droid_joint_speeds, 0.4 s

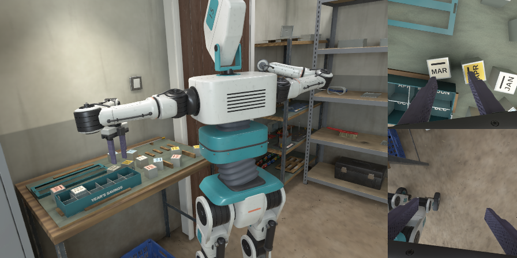R joints 104 84 -81 135 -73 105 -127, 288 -330 219, 0 0 -100, 0 -100 0, 128. L joints 101 99 -104 120 86 -88 63, 309 462 100, 0 1 -100, 66 -75 -1, 59. Torso joints 406. Base. Camera -864 523 566, 89 -34 -29, -37 -93 -6

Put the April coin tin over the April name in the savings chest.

[0.00, 0.00, 0.00, 0.00, 0.00, 0.00, 0.00, 0.00, -0.13, -0.34, -0.07, -0.06, -0.03, 0.20, 0.41, 0.54, 0.000, 0.000, 0.000, 0.000]
